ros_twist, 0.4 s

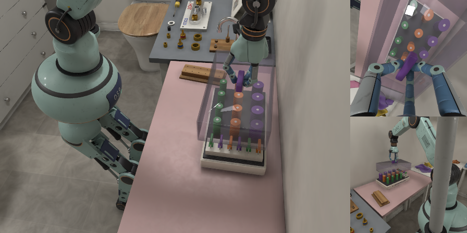R 533 -138 237, -7 0 -100, 100 -7 -7, 13, tips 0 -21 146, 8 8 142, -7 8 142. Base. Camera 499 -810 814, -17 65 -74, 98 18 -7

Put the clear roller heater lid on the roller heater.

twist: {linear: {x: 0.009, y: 0.016, z: -0.008}, angular: {x: 0.00, y: 0.01, z: 0.10}}
gripper: {position: 0.000}
thumb: {thumb_x: 0.000, thumb_y: 0.000, thumb_z: 0.000}
index: {index_x: 0.000, index_y: 0.000, index_z: 0.000}
middle: {middle_x: 0.000, middle_y: 0.000, middle_z: 0.000}
cmd_vel: {linear: {x: 0.000, y: 0.000}, angular: {z: 0.000}}
